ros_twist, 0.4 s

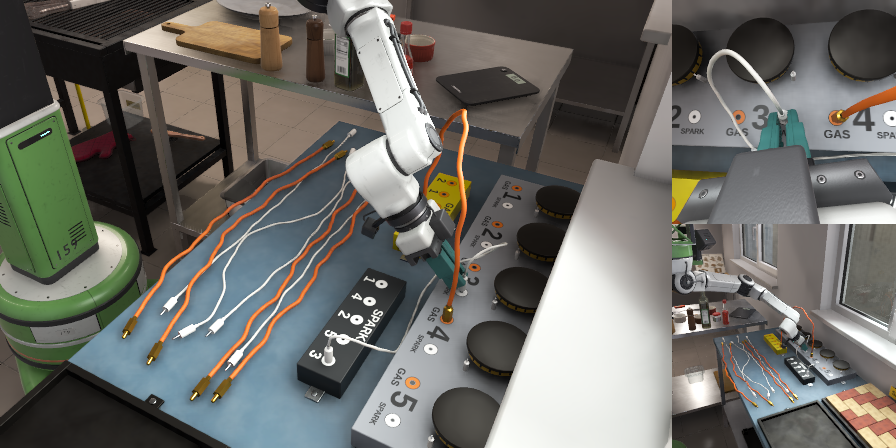R 986 -9 68, 62 11 -78, 17 -99 0, 11. Base. Camera 1153 -726 721, -37 70 -61, 88 48 1

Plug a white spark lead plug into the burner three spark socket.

twist: {linear: {x: -0.003, y: -0.001, z: -0.016}, angular: {x: 0.02, y: -0.01, z: 0.00}}
gripper: {position: 0.000}
cmd_vel: {linear: {x: 0.000, y: 0.000}, angular: {z: 0.000}}
